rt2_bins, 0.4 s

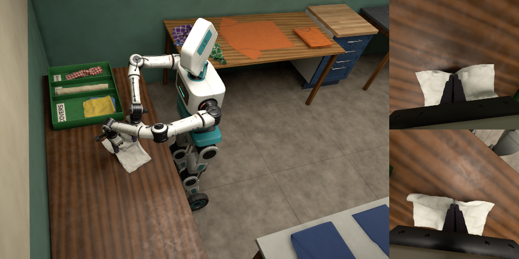R 442 24 69, 9 5 -99, -43 90 0, 2. L 564 83 71, -10 -5 -99, 43 -90 1, 3. Base. Camera 687 1254 1606, -31 -59 -74, -93 34 12

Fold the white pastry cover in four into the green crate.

0 132 122 173 127 128 134 255 130 125 174 129 129 134 255 128 128 128
